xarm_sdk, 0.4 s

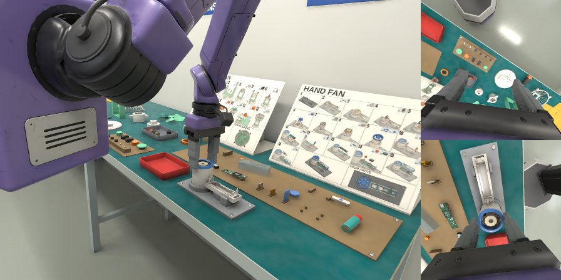R 379 -228 78, 0 0 -100, -92 38 0, 53. L 510 279 330, 0 0 -100, 0 100 0, 94. Base. Camera -196 -498 342, 87 38 -31, 42 -90 6
right.set_servo_cartesian([378.8, -227.6, 78.2, 179.9, -0.1, -112.5])
right.set_gripper_position(477)
left.set_servo_cartesian([510.2, 279.5, 329.6, -180.0, 0.0, -180.0])
left.set_gripper_position(850)
base.move(0.0, 0.0, 0.0)

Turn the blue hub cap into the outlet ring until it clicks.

right.set_servo_cartesian([378.6, -227.1, 89.2, 179.9, -0.2, -112.5])
right.set_gripper_position(613)
left.set_servo_cartesian([509.8, 279.8, 329.4, -180.0, 0.0, -180.0])
base.move(0.2, 0.0, 0.0)
